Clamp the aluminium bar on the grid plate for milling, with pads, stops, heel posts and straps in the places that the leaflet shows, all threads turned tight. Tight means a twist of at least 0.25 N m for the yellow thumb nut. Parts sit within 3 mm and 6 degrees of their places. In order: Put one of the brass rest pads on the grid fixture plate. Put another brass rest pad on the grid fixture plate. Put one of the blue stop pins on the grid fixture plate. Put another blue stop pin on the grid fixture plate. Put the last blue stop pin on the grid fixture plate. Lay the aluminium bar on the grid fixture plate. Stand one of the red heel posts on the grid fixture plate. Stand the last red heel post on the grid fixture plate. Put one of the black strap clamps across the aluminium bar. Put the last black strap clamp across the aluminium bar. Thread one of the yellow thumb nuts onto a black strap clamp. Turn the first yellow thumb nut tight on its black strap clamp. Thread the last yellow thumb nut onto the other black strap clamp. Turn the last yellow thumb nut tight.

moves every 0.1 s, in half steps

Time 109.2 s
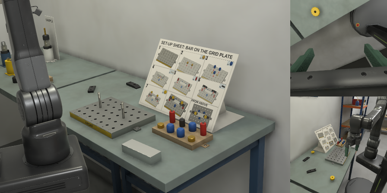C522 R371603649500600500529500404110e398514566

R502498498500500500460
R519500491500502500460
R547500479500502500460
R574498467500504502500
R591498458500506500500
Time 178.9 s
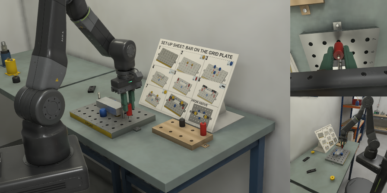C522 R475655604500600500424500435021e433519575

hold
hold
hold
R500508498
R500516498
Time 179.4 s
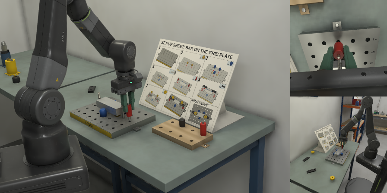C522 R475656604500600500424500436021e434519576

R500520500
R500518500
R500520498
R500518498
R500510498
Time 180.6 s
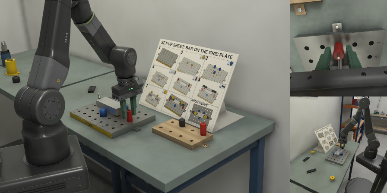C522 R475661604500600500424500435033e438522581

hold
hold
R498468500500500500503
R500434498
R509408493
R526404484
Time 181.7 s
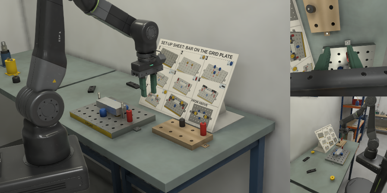C522 R498636592500600500424500436036e434516563

R599504447
R597508447
R597512445
R595516447
R595520447
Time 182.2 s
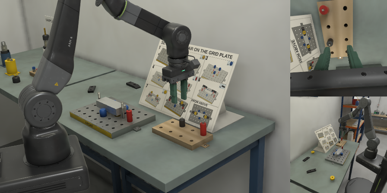C522 R525639578499600500424500436036e452522564

R592532450
R582542453
R560552467
R534552481
R513534492
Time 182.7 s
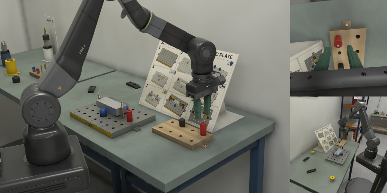C522 R541651569499600500424499436036e470532563

hold
hold
hold
R498522500
R498546500
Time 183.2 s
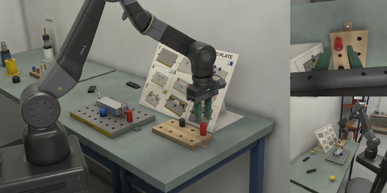C522 R541655569500600500424500436036e472533564

R498552500
R498542498
R498522498
R498506498
hold
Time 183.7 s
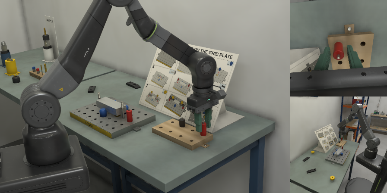C522 R541662569500600500424500436036e477537565

R498498500500500500464
hold
hold
hold
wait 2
R498484500
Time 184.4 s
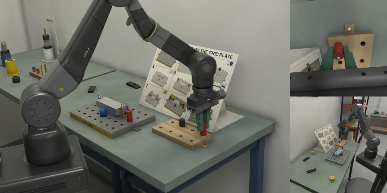C522 R541662569500600500424500436021e477537565

R498466500
R496448501
R492434503
R478418513
R462410528
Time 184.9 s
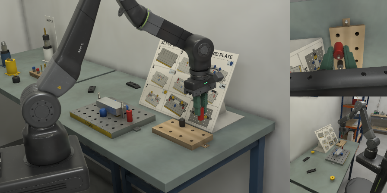C522 R538645571500600500424500436021e468530563

R443418541
R431432551500500500500
R424446558
R418458563
R415470565
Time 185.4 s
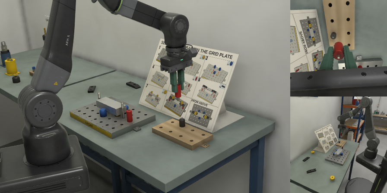C522 R519630586501600500424500435021e447520564

R411476566
R411482566
R411486566
R411492566
R411494568
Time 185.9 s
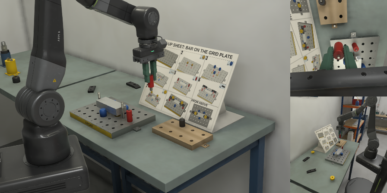C522 R496626604501600499424500436021e432515564

R411496568
R411498568
R411500568
R411502568
R411500568
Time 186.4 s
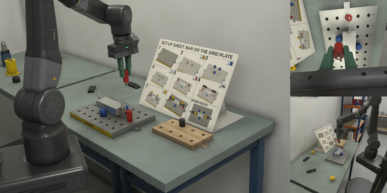C522 R472626623501600499424500436021e423514566

R411500568
R411500568
R413500568
R413502568
R415510565
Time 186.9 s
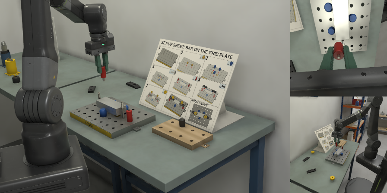C522 R451626639501600499424500436021e417515571

R428540557
R444572545
R464594530
R480600515
R491590505
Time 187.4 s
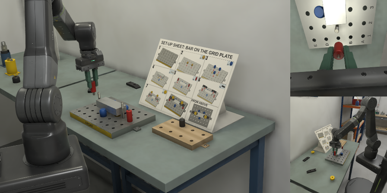C522 R437648650500600499424500435021e414521589

R498570502
R500538500
hold
R500500498
hold
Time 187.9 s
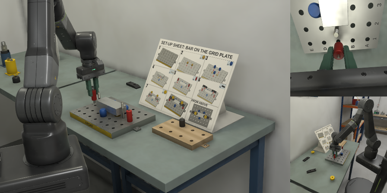C522 R437655650500600500424500435021e415525596

hold
hold
R502498498
hold
R502498498
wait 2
R502508498
R502516498
R500520498
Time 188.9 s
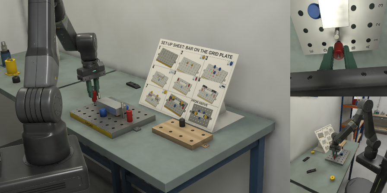C522 R437656650500600500424500435021e415525597

R500518498
R500518498
R502518498
hold
R500502498
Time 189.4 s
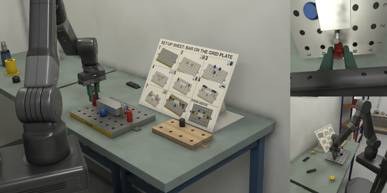C522 R437661650500600500424500436021e416527600

hold
hold
R500502498500500500512
hold
hold
hold
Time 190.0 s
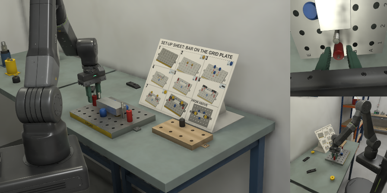C522 R437662650500600500424500435033e416528601

hold
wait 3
R500466498500500500515
R500430498
R502404502
R505398509500502500500
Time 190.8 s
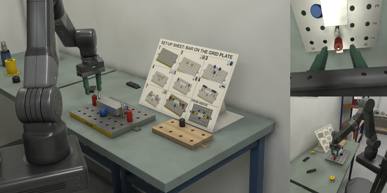C522 R437649650500600500424500435048e415522592

R516404528
R530422550500502500500
R541456573
R550486590500502500500
R555500597
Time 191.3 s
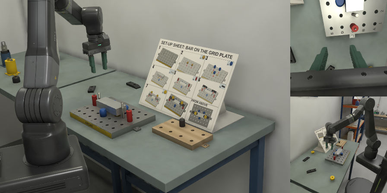C522 R445633666500600500422500437048e418524593

R555500597500502500500
R555500595
R553502595502502500500
R553508595502502500500
R552514593
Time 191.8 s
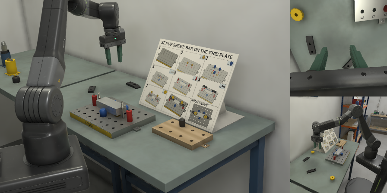C522 R460634692500600500421500438048e426539614

R550526590500502500500
R547540586
R542560577502502500500
R536576565
R527588548502502498500
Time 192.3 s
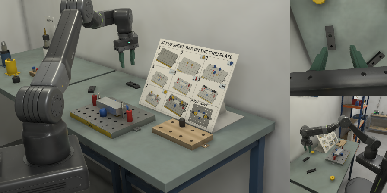C522 R472647715499600499420499440048e434564634

R519596534
R509588517502502500500
R503570506
R500536500
R500510498
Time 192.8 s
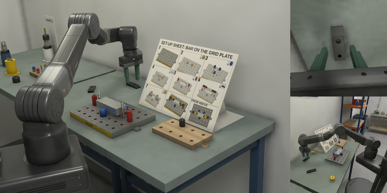C522 R475667720500600499420499441048e437579641

hold
hold
R498498498
hold
R495498497
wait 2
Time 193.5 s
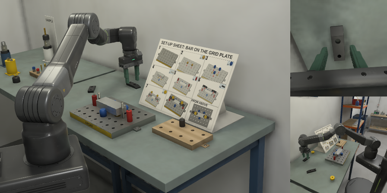C522 R475667720500600500420500441048e437579641

hold
R498510498
R498520498
R498524498
R500518498
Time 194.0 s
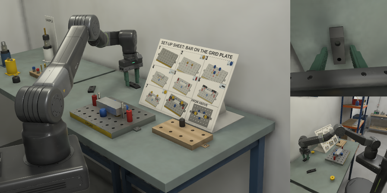C522 R475671720500600500420500441048e437581641

R499510496
hold
hold
R500496498500500500460
R500498498500500500460
R498498498500500500460
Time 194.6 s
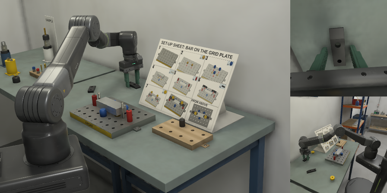C522 R475672720500600500420500441048e437581642

hold
hold
R500498498502500500469
hold
hold
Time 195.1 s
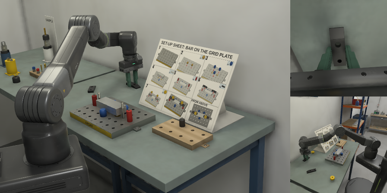C522 R475672720500600500420500441028e437581641

hold
R499498496500500500500
hold
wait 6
R499470496
R497440490
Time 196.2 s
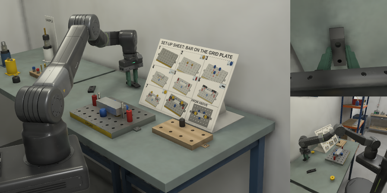C522 R475669719500600500419500441028e437580641

R488414475
R479408457500498500500
R470416436
R462436419500498500500
R456456407
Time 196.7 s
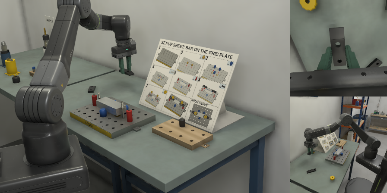C522 R469651707500600501420500440028e432556629

R455468402498498500500
R455480400498496500500
R453486400
R452492398500498500500
R452496398500498500500
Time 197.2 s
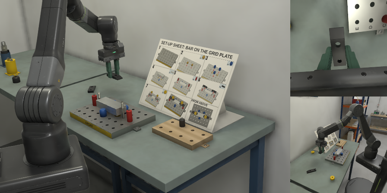C522 R456646678500600501422501438028e425535610

R452498398498498500500
R454496398498498500500
R455496400
R455498404500498500500
R464498418
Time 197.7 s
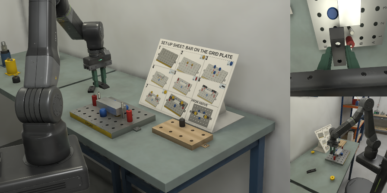C522 R443646652501600501423501436028e418523592

R472498437498498500500
R485498464
hold
hold
hold
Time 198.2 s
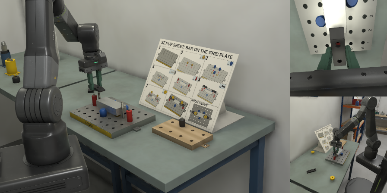C522 R441646646500600499423500436028e416520587

hold
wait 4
R502510500
R500522500502498500500
R500528498
R500526498
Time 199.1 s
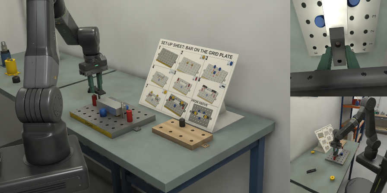C522 R441650646500600500424500435028e416522590

R502526498
R500524498
R500514498
hold
hold
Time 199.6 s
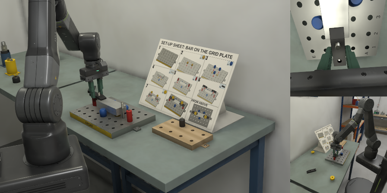C522 R441655646500600500424500435028e417523593

R500500498500500500512
hold
hold
hold
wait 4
R500468502500490500509
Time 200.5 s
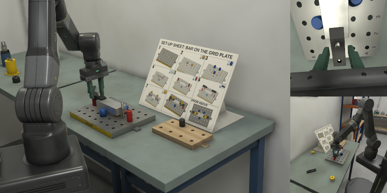C522 R441655646500600500424500435040e417524594

R498436510500478500500
R491428538500458500500
R484440567500438500500
R480464584500430500500
R478484586500428500500
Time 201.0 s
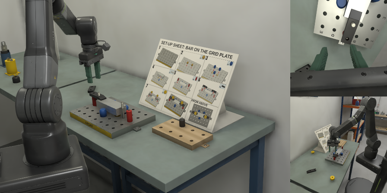C522 R438641656501600500452501412049e415522591

R480496586500426500500
R482500582500426500500
R483504577500428500500
R481508578500428502500
R481510576500426502500
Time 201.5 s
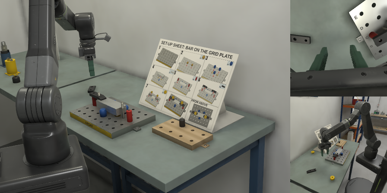C522 R433641681500600499525499403049e413531606

R483514575502426500500
R483518575502426500500
R483524573500428500500
R483534573500428500500
R482544571502426500500
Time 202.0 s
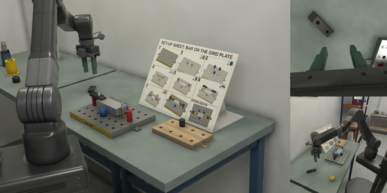C522 R428647702500600499581499441049e411545622

R485560565502426500500
R488574554500430500500
R491578536500444500500
R494566517502460502500
R499536504502478502500
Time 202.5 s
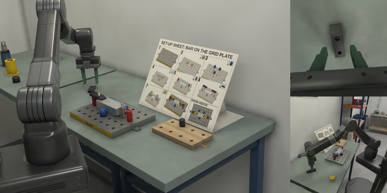C522 R425666715500600499600500493049e409561635

hold
R500498498
hold
R500500498
R500510500
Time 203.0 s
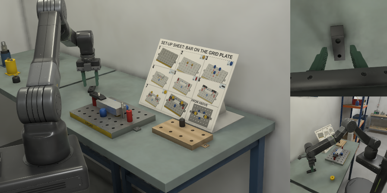C522 R425667715500600500600500497049e409562636

R500522500
R500524498
R500520498
R500510498
R502502498
